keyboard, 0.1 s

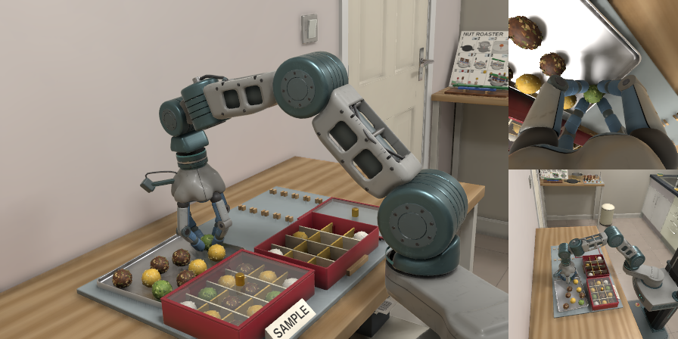R -118 480 1058, 10 99 1, 64 -7 77, 28, tips 0 -24 157, 24 0 157, 0 23 158, -23 0 157. Base. Camera 520, -1 30 95, 100 5 0

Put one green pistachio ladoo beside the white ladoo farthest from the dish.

> r8 x15
